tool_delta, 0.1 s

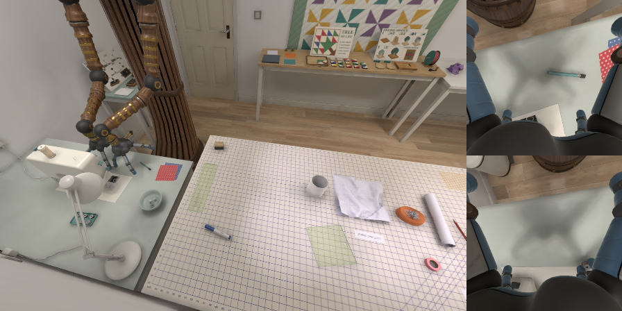R -918 974 884, -7 99 14, 39 16 -91, 195, tips 0 -137 159, 137 0 162, 0 138 162, -138 0 162. L -705 963 821, 23 97 8, 92 -24 32, 195, tips 0 137 158, 137 0 162, 1 -137 162, -137 0 162. Base. Camera 1811, -3 76 65, 100 4 0

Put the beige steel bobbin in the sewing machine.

R509526496499500497500t500500500i501500499m505501499r500500500 L474507500500499500500t500501500i501500499m499491493r499500499 B500500500
